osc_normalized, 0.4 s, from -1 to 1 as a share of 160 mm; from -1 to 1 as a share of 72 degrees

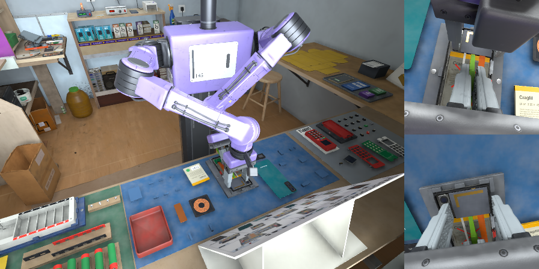R 518 -43 33, 0 0 -100, 13 -99 0, 57. L 461 -46 43, 65 8 -75, 12 -99 0, 10. Base. Camera 955 -294 618, -75 22 -62, 28 96 0

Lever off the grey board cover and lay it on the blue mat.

[0.000, 0.000, 0.000, 0.000, 0.000, 0.000, -0.22, 0.013, -0.002, 0.002, 0.025, 0.001, -0.005, 1.00, 0.000, 0.000, 0.000]
